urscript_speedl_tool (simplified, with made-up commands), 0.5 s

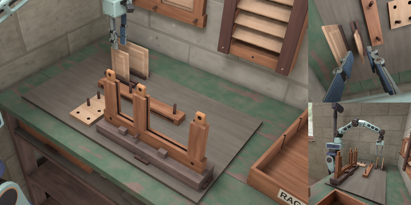R -124 685 1229, -1 100 0, -61 -1 -79, 36. Base. Camera 878, 1 62 78, 100 -2 0

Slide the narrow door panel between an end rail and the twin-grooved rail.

speedl(in_tool([0.001, -0.002, 0.078, 0.00, 0.00, 0.00]), a=5)
rq_move(188)
set_base([0.000, 0.000, 0.000])
